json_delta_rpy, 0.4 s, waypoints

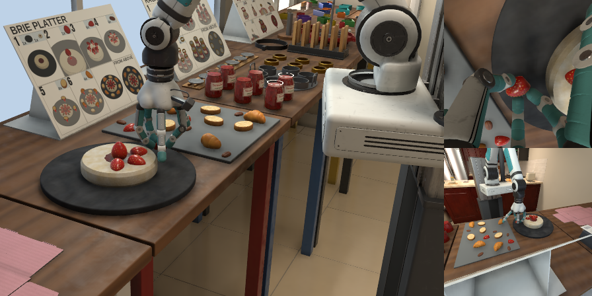R 521 -18 909, 0 0 -100, 100 -3 0, 24, tips 0 -19 147, 109 -36 132, 12 17 146, -11 16 147, -107 -34 134. Camera 211 1123 1413, 13 -91 -40, -99 -16 4

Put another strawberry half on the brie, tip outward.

{"arm": {"position": {"x": 40.5, "y": 39.1, "z": 49.4}, "rotation": {"roll": -0.1, "pitch": 0.0, "yaw": 7.9}, "grip": 0.12, "thumb": {"thumb_x": 0.0, "thumb_y": 1.9, "thumb_z": -0.7}, "index": {"index_x": 1.8, "index_y": -0.5, "index_z": -1.3}, "middle": {"middle_x": -0.9, "middle_y": -1.5, "middle_z": -0.9}, "ring": {"ring_x": 1.1, "ring_y": -1.3, "ring_z": -1.1}, "little": {"little_x": -3.0, "little_y": -1.2, "little_z": -2.0}}}
